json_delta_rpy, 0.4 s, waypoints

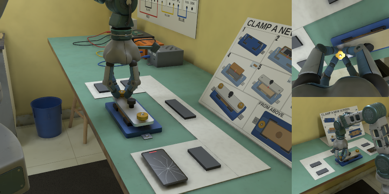R 506 19 54, 0 0 -100, -100 0 0, 23, tips 0 -21 157, 21 0 157, 0 21 156, -21 0 157. Base. Camera -73 -592 387, 69 61 -39, 67 -74 2

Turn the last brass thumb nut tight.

{"arm": {"position": {"x": -0.6, "y": 0.8, "z": 0.3}, "rotation": {"roll": 0.1, "pitch": 0.1, "yaw": 0.8}, "grip": 0.17, "thumb": {"thumb_x": 0.0, "thumb_y": -3.1, "thumb_z": 0.2}, "index": {"index_x": 3.0, "index_y": 0.0, "index_z": 0.1}, "middle": {"middle_x": 0.0, "middle_y": 2.8, "middle_z": 0.1}, "ring": {"ring_x": -2.9, "ring_y": 0.0, "ring_z": 0.2}}}
